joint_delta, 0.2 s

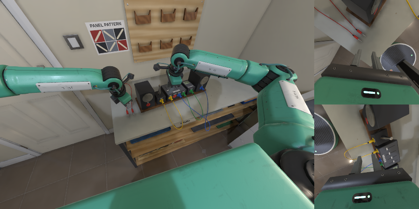R joints 86 51 -79 115 -99 91 -23, 568 -224 245, 22 5 -97, 97 -9 21, 31. L joints 104 25 -107 109 -94 70 25, 556 35 199, 22 -7 -97, -85 -51 -15, 32. Torso joints 647. Base. Camera 131 -23 636, 64 -18 -75, -28 -96 0

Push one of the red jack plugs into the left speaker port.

R508477498468522517410500 L487496501465527504365500 B500500500
